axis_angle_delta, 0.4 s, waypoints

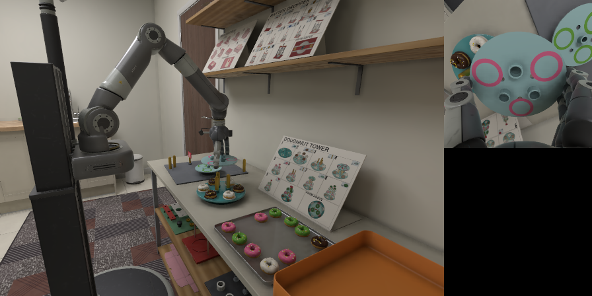R 580 8 908, 1 0 -100, 59 81 1, 152, tips 0 -103 170, 30 98 173, 0 102 171, -30 98 174. Base. Camera 52 -991 1246, 46 85 -24, 88 -48 0

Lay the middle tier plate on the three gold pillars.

position: -3.7 -8.6 0.3; rotation: 0.00 0.13 -0.99 4.8; thumb: 0.0 1.7 0.8; index: 0.0 -0.5 0.2; middle: 0.0 -1.0 0.5; ring: 0.0 -0.8 0.4
base: 0.0 0.0 0.0
